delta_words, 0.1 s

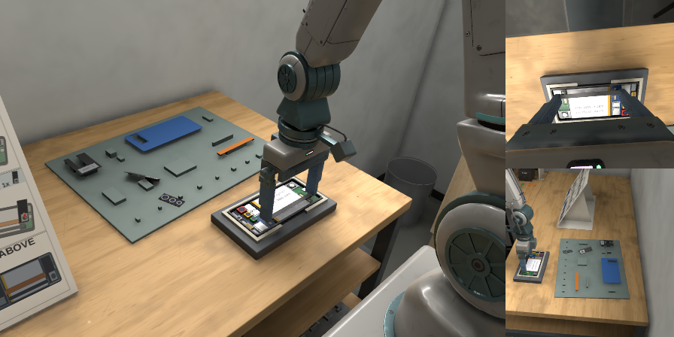R 93 435 552, 0 100 0, -73 0 -68, 103. Camera 479, 4 56 83, 100 -7 0

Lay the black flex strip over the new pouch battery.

R down 2 cw 1 close 2
